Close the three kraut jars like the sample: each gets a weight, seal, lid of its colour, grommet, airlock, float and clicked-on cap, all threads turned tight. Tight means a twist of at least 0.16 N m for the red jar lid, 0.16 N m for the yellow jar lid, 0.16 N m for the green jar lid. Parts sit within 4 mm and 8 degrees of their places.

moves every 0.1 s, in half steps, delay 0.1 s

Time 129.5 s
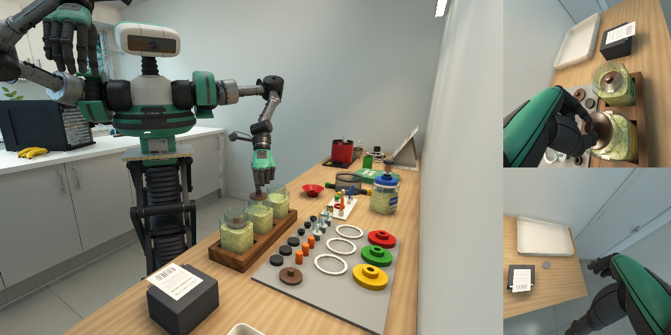C516 R410485394500600501529501404096t515488623i521606624m504606625r487607622l472604602e326472434 L499578456499600500501500600006t515469624i516440625m507456563r490458556l478458551e520492553

L498538500
L498534500
L500528500
L500516500
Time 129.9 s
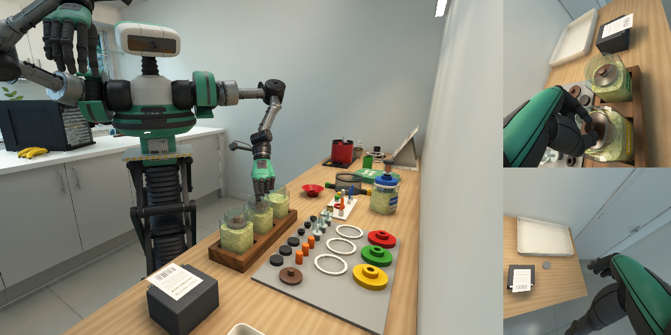C516 R410485394500600501529501404096t515488623i521606624m504606625r487607622l472604602e326472434 L499586456499600500501500600006t515469624i516440625m507456563r490458556l478458551e521496551

hold
hold
Lt501490497i502509497m500499500
Lt500497499i500503499
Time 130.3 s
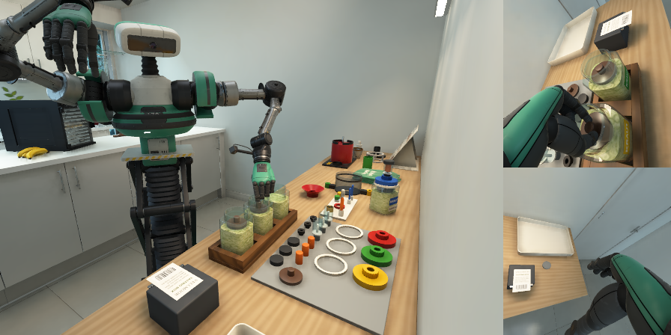C516 R410485394500600501529501404096t515488623i521606624m504606625r487607622l472604602e326472434 L499587456499600499501501600006t515469624i516440625m507456563r490458556l478458551e521497551

Lt500501500i500499500m500501500
Lt500502500m500501500
Lt500502500i500498500
Lt500503500i499497500
Lt500504500i499496500
Lt500505500i499495500
